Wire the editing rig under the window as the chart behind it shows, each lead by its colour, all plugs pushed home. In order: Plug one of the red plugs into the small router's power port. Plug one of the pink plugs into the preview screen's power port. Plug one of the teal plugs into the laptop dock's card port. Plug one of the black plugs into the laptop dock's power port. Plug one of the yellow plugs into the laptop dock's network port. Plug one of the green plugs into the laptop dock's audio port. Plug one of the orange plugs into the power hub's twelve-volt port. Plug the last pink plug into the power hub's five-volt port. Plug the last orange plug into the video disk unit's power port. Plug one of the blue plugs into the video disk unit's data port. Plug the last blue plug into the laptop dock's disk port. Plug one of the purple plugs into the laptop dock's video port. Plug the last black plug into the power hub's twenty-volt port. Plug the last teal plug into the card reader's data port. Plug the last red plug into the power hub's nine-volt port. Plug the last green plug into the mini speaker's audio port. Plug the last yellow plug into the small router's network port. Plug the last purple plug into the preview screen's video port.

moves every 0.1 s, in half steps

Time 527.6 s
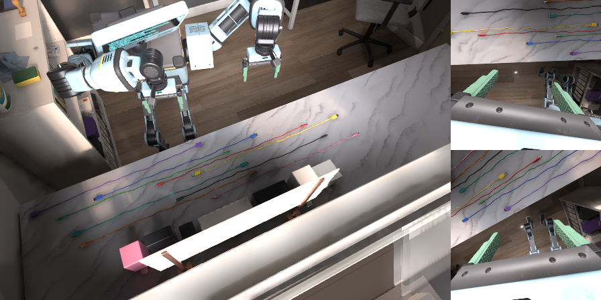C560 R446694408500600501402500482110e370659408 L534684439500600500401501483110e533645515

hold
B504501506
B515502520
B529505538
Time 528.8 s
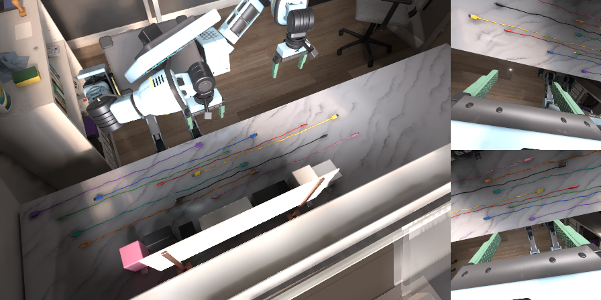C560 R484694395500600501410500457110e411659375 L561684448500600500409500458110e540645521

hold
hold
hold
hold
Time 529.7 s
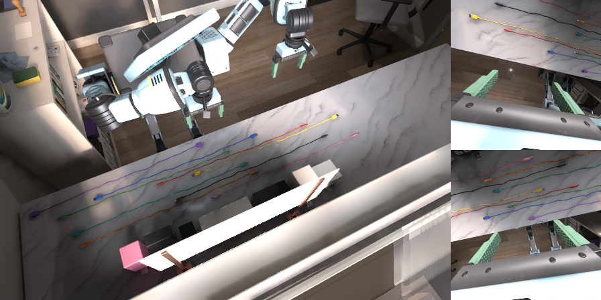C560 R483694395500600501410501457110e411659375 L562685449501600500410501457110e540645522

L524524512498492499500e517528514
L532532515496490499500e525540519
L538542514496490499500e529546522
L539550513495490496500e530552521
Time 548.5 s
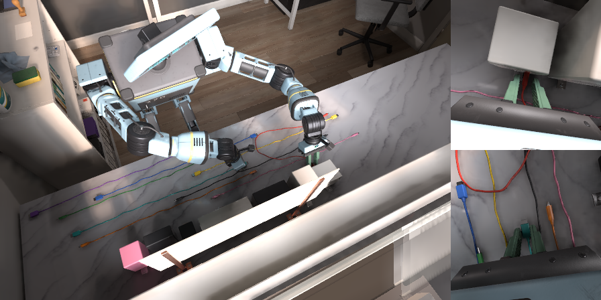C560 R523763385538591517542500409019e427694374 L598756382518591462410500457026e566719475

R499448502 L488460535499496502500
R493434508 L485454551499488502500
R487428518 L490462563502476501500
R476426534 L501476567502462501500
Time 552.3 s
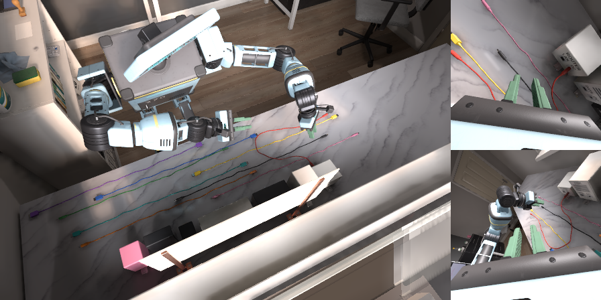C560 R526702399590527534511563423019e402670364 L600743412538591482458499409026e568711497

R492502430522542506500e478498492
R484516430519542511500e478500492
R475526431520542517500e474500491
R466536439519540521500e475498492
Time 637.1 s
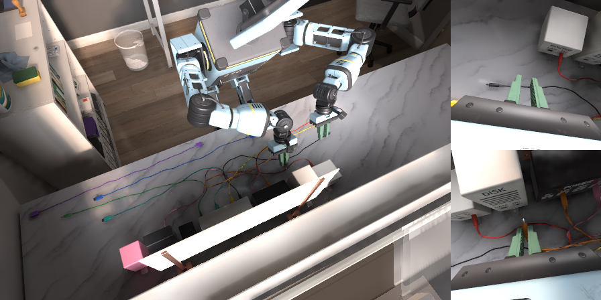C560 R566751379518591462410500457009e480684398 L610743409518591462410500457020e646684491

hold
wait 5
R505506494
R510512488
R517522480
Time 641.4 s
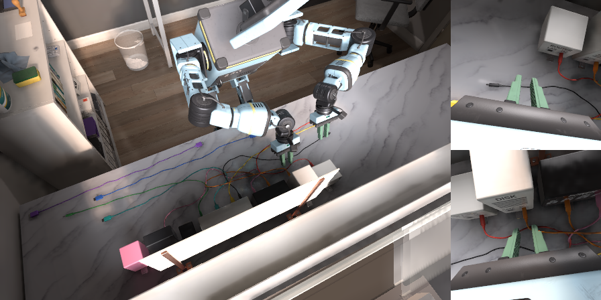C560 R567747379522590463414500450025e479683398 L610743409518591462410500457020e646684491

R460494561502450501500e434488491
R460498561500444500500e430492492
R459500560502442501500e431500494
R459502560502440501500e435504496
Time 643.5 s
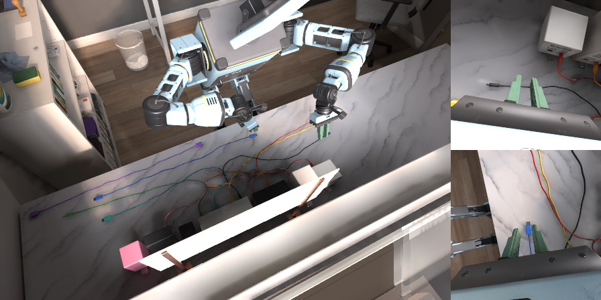C560 R536747424538591518542500409025e440687397 L610743409518591462410500457020e646684491

R498528499500510500500
R496552499500516500500
R496568499500518497500
R496564499
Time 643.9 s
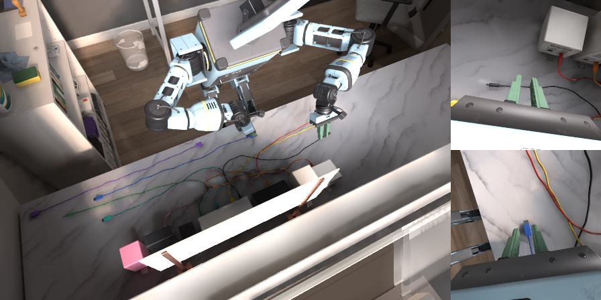C560 R535759424540590514532500405025e439692397 L610743409518591462410500457020e646684491

R498548499500504500500
R501530498e505506497
R500516500e508500499
Re500502500
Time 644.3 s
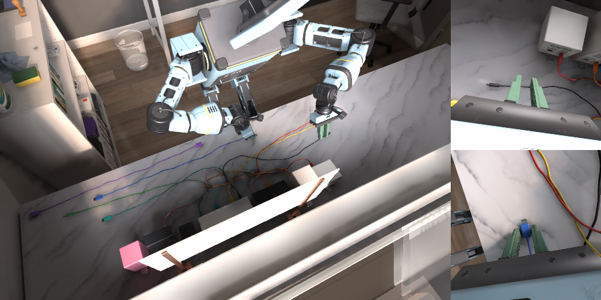C560 R535764423540591513531500405025e440695396 L610743409518591462410500457020e646684491

hold
hold
R500504500500500500475
hold
hold
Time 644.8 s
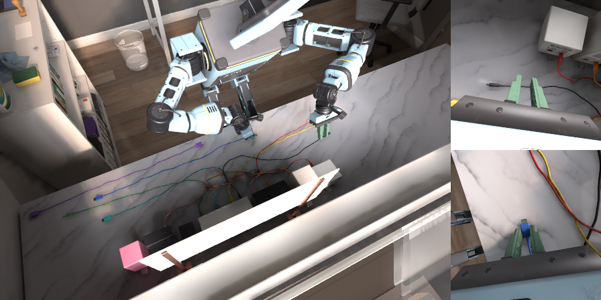C560 R535764423541590513531500405016e440695396 L610743409518591462410500457020e646684491

hold
R500502500
R500496500
R500480500
R501458498
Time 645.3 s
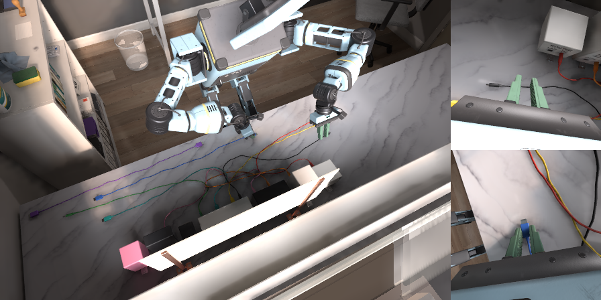C560 R535761423541590513531500405016e440695397 L610743409518591462410500457020e646684491

R507446495500504500500
R516444487500514500500
R527458475502526501500e518470497
R541476462500540500500e534476495
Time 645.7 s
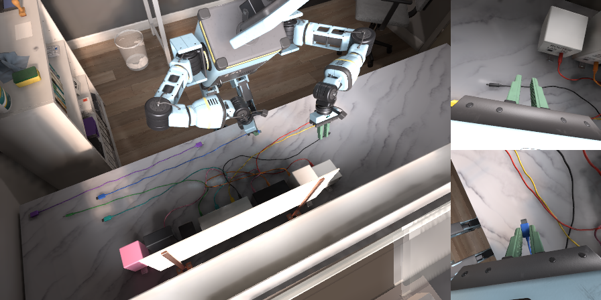C560 R539751419542591507517500401016e441689397 L610743409518591462410500457020e646684491

R549490453500550500500e548482494
R553496448500554500500
R554498446498556499500
R554500446498556499500
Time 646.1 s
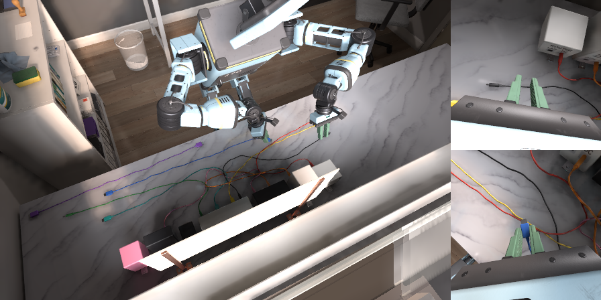C560 R551750408541590490476500403016e452686395 L610743409518591462410500457020e646684490

R554500446499556502500
R554498446499556502500e572488502
R554498446498556499500e573492505
R553498445498556499500e573498508
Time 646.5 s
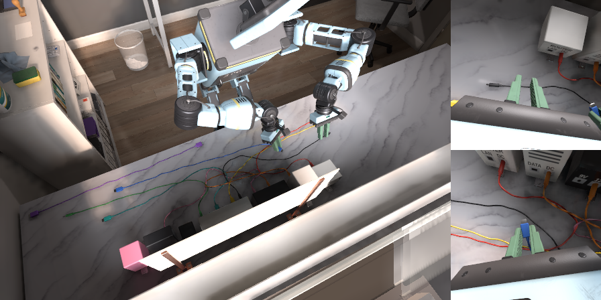C560 R563750397533591474438500421016e468685395 L610743409518591462410500457020e646684490

R550500448498556499500e577500511
R550500448498556499500e578504514
R548502451498548499500e571504516
R539508455500536500500
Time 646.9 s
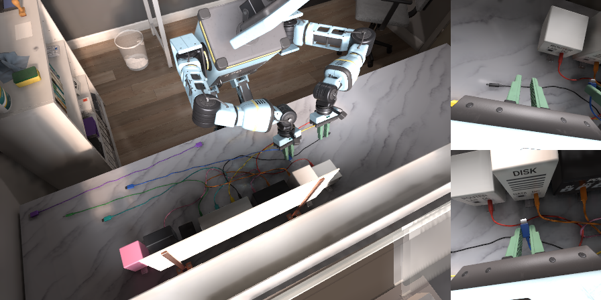C560 R573750386521591463413500450016e484685398 L610743409518591462410500457020e646684490

R530512460500524500500
R522514466
R512512476497502500500
R506508487
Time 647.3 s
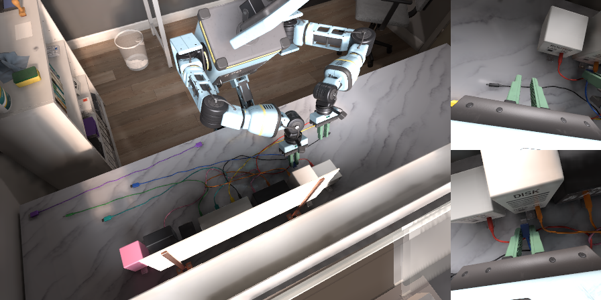C560 R577753379518590461410500457016e491689400 L610743409518591462410500457020e646684490

R502504494500500500500
hold
R500500500
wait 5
R504506495
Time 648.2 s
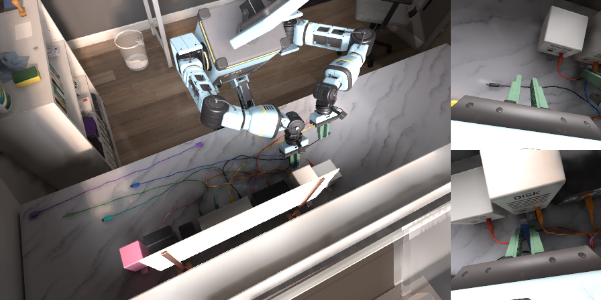C560 R578753379518591462410500457016e491689400 L610743409518591462410500457020e646684491

R506514490
R508518488
R506516487
R506510487
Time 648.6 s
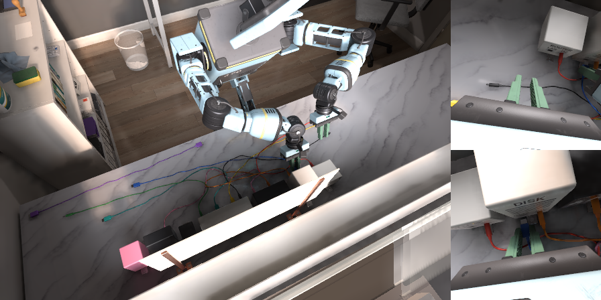C560 R579757376518591462410500457016e493692401 L610743409518591462410500457020e646684491

R506504487
R508500488
R506500490
R504500493
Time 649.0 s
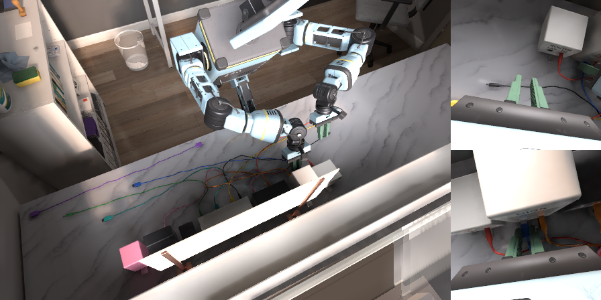C560 R580757374518591462410500457016e494693401 L610743409518591462410500457020e646684491

hold
hold
R506500487
R510500479
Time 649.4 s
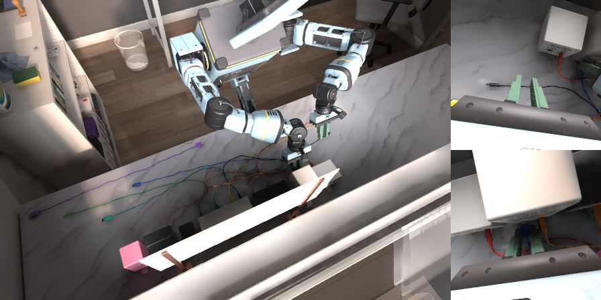C560 R580757373517591462410500457016e495693401 L610743409518591462410500457020e646684491

R510500479
hold
R501500496
R499500502
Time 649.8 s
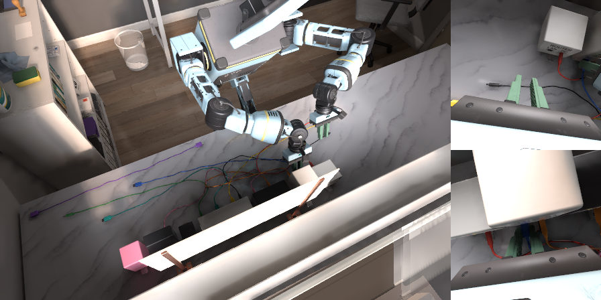C560 R581757372518591462410500457016e495694402 L610743409518591462410500457020e646684491

hold
R500500503
hold
hold
R500500503500500500510
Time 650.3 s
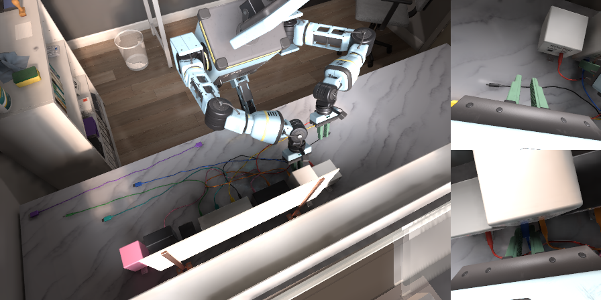C560 R581757372518590461410500457016e495694401 L610743409518591462410500457020e646684490

R499500502500500500509
Re502490501
hold
R502498501
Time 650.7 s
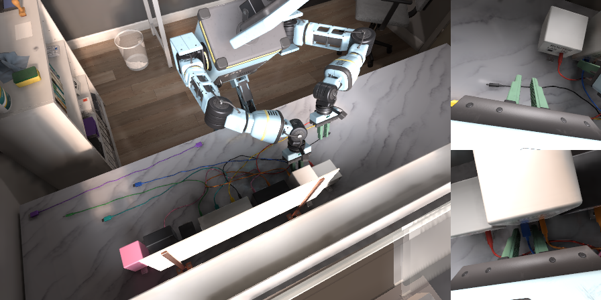C560 R581757373518590461410500457025e495692402 L610743409518591462410500457020e646684491

R499494502
R496484507
R493472515
R482462527500502500500
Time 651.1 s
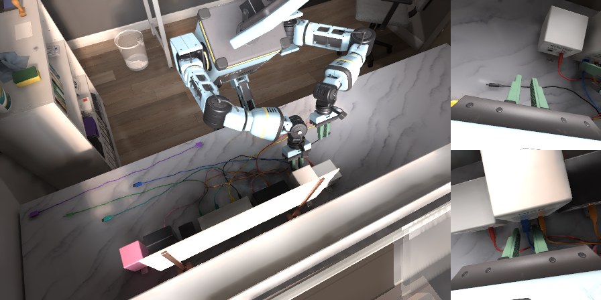C560 R580753375518590461410500457025e494690401 L610743409518591462410500457020e646684491

R466458536500504500500
R443464532501512498500
R416478515502522501500e432472484
R395490499502528501500e419476483
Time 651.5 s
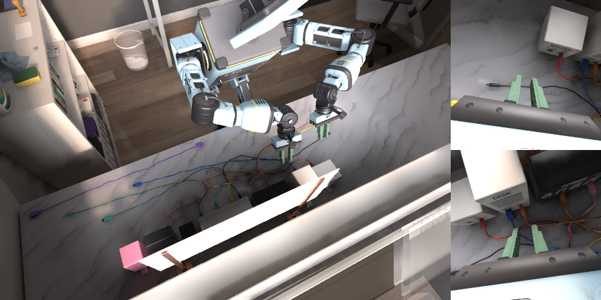C560 R565746380514590460405500468025e483684398 L610743409518591462410500457020e646684491

R383498489500532500500e412480485
R377504483502536501500
R378500482502536501500
R377504483502536501500e409496498
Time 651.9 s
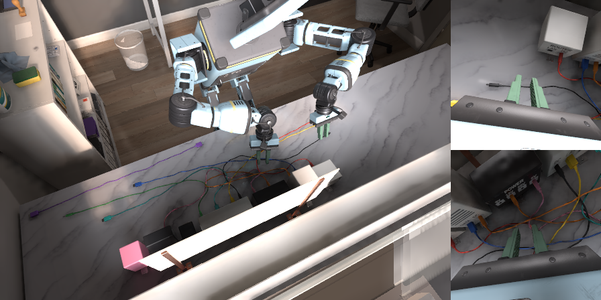C560 R539746377503591458400501493025e464681396 L610743409518591462410500457020e646684491

R377502483500536500500e407496504
R377500483500536500500e407498510
R377502483502536501500e406504514
R377500483502536501500e409506519
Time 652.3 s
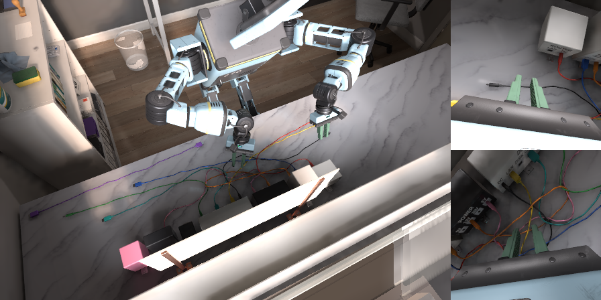C560 R512746373492591458402501520025e443681398 L610743409518591462410500457020e646684491

R377502483500536503500e410506525
R378502485500534503500
R380502486502534501500
R381500484500536500500
